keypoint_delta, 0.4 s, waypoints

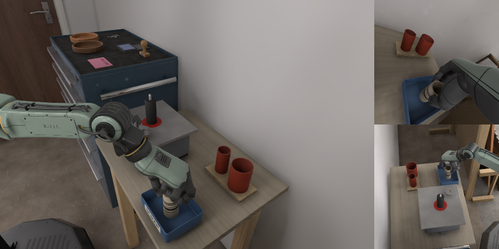R -29 509 404, 0 100 0, 98 0 -18, 36, tips 19 28 148, 31 82 150, 8 83 150, -13 52 67. Camera 593, 2 57 82, 100 -3 0

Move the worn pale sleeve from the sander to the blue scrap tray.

R500502500496500502505500500t499498500i500501500m500501500r500500500
